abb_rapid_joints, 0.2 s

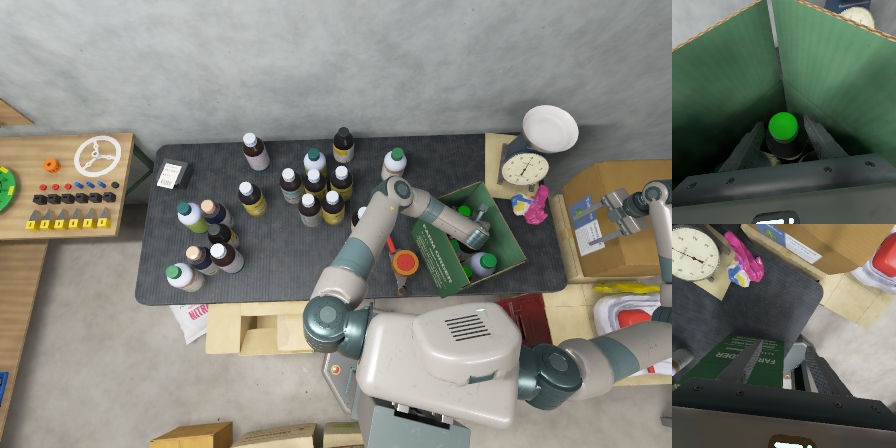R joints 59 64 -49 88 86 -104 -102, 567 -502 1156, -10 15 -98, -84 -55 0, 80. L joints 74 -9 -118 81 34 -72 111, 632 -162 951, 64 -3 -77, -4 -100 0, 73. Torso joints 927. Base. Camera 34 193 2279, 31 9 -95, 23 -97 -2
T_ROB_R: MoveAbsJ [58.9,63.6,-48.8,88.5,86.0,-104.4,-102.5], vmax, fine, tool0;
T_ROB_R: g_MoveTo 79.9;
T_ROB_L: MoveAbsJ [73.8,-8.8,-118.1,81.1,34.3,-72.5,111.4], vmax, fine, tool0;
T_ROB_L: g_MoveTo 73.4;
Set_torso [927.1];
Set_base [0.0,0.0,0.0];

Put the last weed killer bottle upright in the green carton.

T_ROB_R: MoveAbsJ [58.9,63.7,-48.8,88.5,86.1,-104.4,-102.4], vmax, fine, tool0;
T_ROB_L: MoveAbsJ [78.0,-8.0,-116.3,86.2,37.9,-75.2,111.3], vmax, fine, tool0;
T_ROB_L: g_MoveTo 74.3;
Set_base [0.1,0.0,0.0];
